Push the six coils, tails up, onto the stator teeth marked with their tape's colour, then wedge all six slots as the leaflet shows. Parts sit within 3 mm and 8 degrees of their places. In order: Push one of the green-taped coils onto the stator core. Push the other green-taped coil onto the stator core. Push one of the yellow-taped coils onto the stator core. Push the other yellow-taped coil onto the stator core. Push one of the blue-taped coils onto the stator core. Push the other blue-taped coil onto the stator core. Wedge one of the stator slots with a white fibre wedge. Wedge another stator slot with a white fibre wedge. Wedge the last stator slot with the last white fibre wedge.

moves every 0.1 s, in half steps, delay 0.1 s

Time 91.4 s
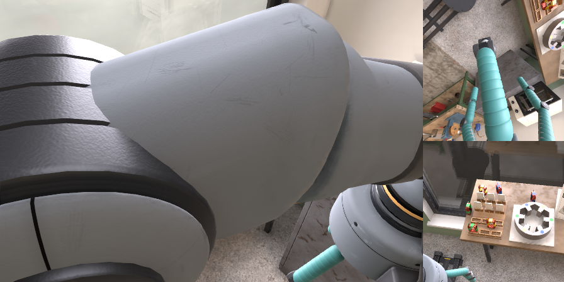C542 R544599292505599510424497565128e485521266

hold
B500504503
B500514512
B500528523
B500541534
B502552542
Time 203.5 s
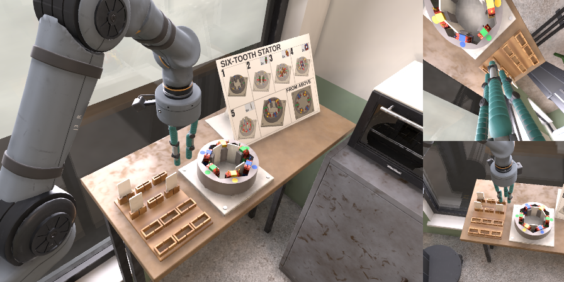C542 R484644390501600502566500425028e458535348

R487520489497500503500
R495508495
hold
hold
R498502499
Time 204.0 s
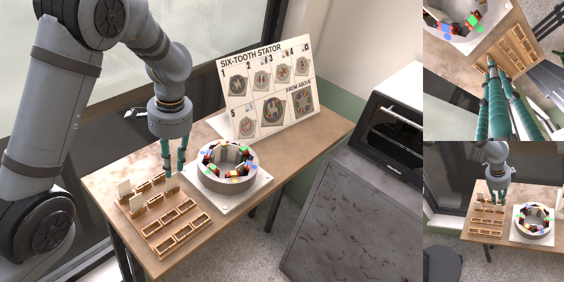C542 R480649387500600500566500425028e458536349

R495508497
R493518497
R496526499
R498528499
R500528498
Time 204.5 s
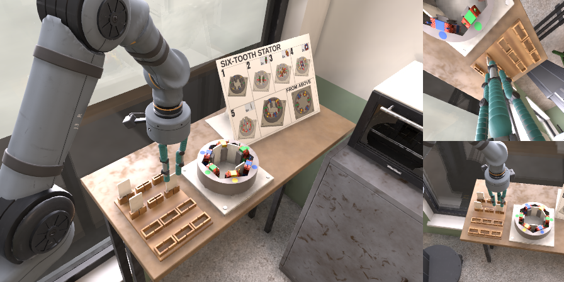C542 R479653386500600500566500425028e458537351

R500520500
R500510500
hold
R500500500
R500500500500500500473
hold
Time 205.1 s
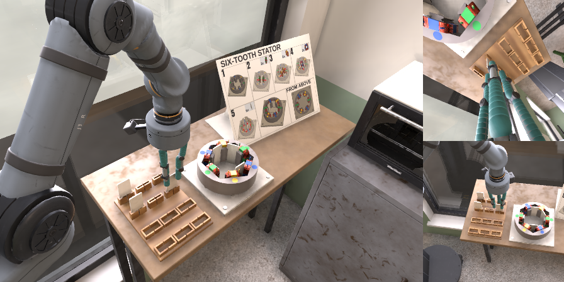C542 R479657386499600500566500425028e459539353

hold
hold
hold
hold
hold
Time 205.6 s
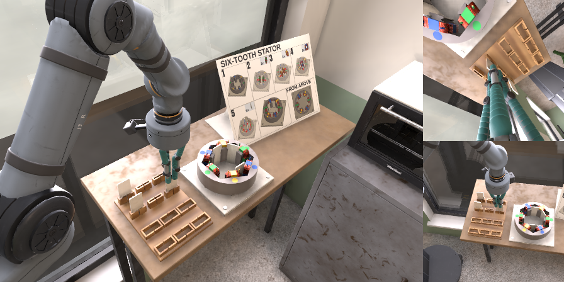C542 R479657386499600500566500425008e459539353

hold
hold
R500494500
R500484500
R500462500
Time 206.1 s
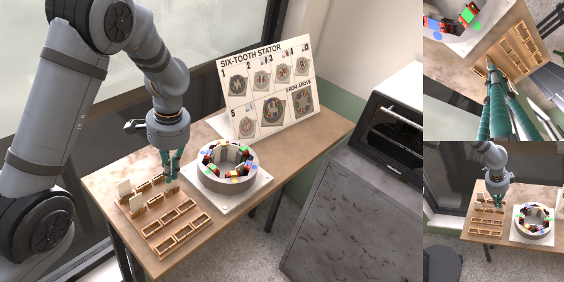C542 R479656386499600500566500425007e459539353

R500440502
R505418505500494500500
R512410507500486500500
R524422513498476500500
R531442519498468500500
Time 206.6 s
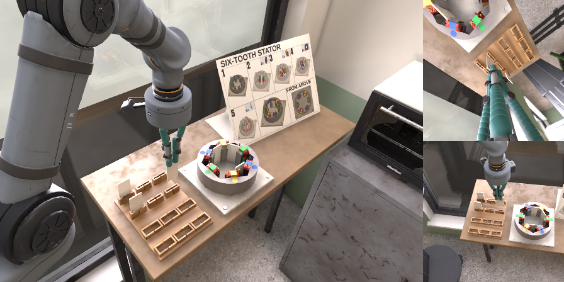C542 R480639387500600501569500428007e456532345

R536470524500464502500
R538490524500462502500
R538498524500462500500
R536500524502462500500
R536500524502462500500
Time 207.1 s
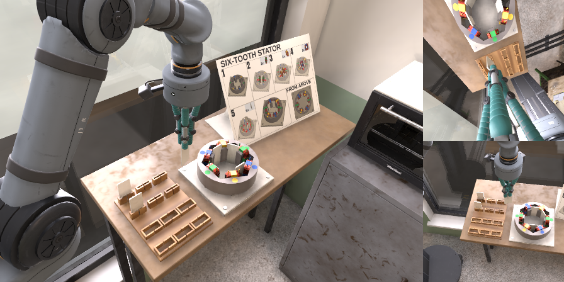C542 R490631393499600499589500454007e461536347

R538500524502462500500
R538502522500462500500
R536502522500462500500
R536502524502462500500
R536504524502464500500
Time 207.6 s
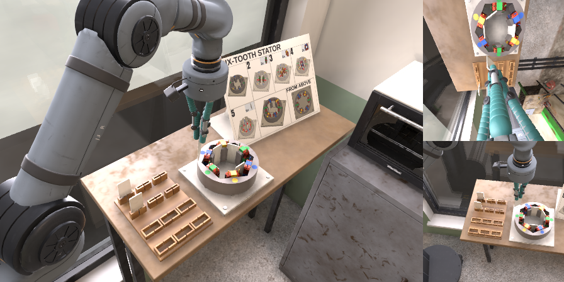C542 R500631399499600499599501489007e469543352

R534516523502466500500
R531530519502470500500
R522532513502480500500
R512522507501488498500
R505510503
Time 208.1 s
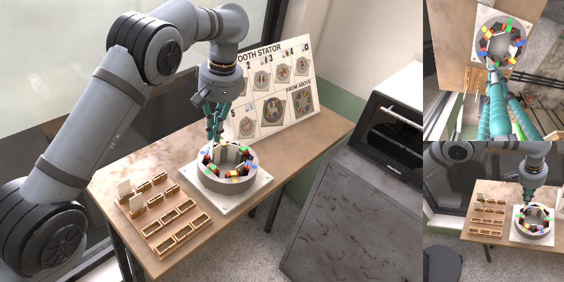C542 R508636404499600499599501517007e475553357

hold
hold
hold
hold
R501506498
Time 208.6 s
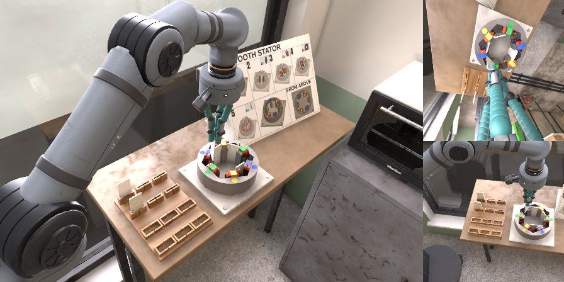C542 R508637404500600500598500519007e475553357

R505514495
R503516495
R501512498
R498506500
R496502499
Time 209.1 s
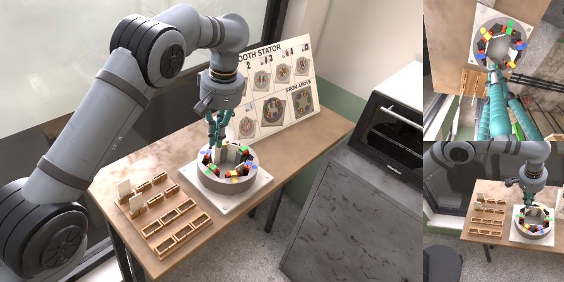C542 R509640403500600500598500519007e476553357

R492504500
R489504498
R494504501
R501506506
R508506506
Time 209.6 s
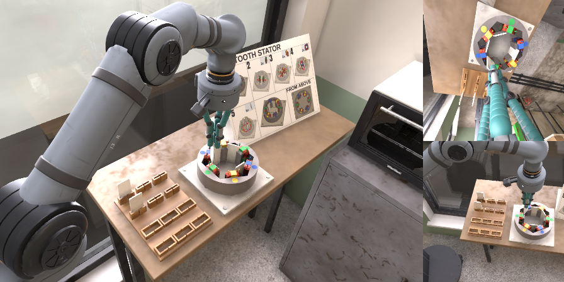C542 R508640403501600500598499519007e475552357

R510506506
R505510503
R498510500
hold
hold
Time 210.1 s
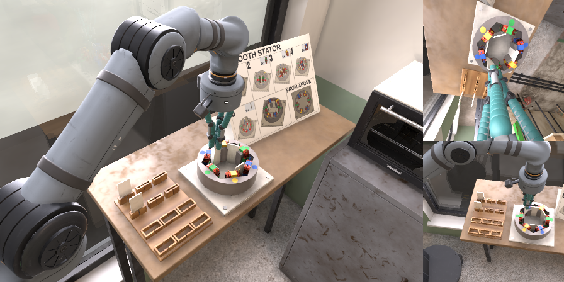C542 R509642403500600500598500519007e476554357

hold
hold
R499502502
R499508502
R499518502
